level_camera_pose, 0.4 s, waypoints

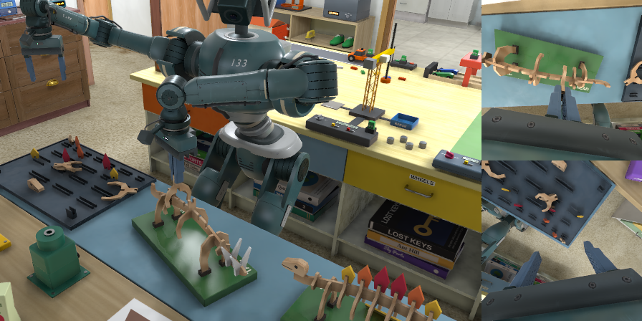R -579 465 1342, 1 100 0, -99 1 -16, 79. L -135 553 912, 0 100 0, -61 0 80, 5. Base. Camera 745, 1 49 87, 100 -3 0
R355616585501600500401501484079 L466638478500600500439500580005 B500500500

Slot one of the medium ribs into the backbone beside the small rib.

L466641478500600500439500580000
